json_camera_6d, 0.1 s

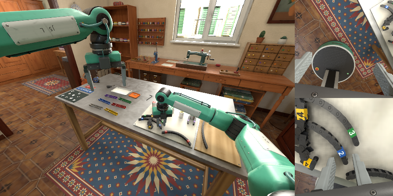R 86 164 733, 0 86 51, 100 -5 8, 30. L -152 -51 458, 0 85 52, 94 -18 30, 110. Camera 1387, 0 -85 -52
{"right": {"position": [0.086, 0.164, 0.733], "rotation": [-0.095, -0.513, 0.853, 0.995, -0.047, 0.083], "gripper": 0.030}, "left": {"position": [-0.152, -0.051, 0.458], "rotation": [-0.354, -0.489, 0.797, 0.935, -0.183, 0.303], "gripper": 0.110}}

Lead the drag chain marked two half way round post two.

{"right": {"position": [0.085, 0.179, 0.742], "rotation": [-0.095, -0.515, 0.852, 0.995, -0.046, 0.083], "gripper": 0.030}, "left": {"position": [-0.152, -0.051, 0.458], "rotation": [-0.354, -0.489, 0.797, 0.935, -0.181, 0.304], "gripper": 0.110}}
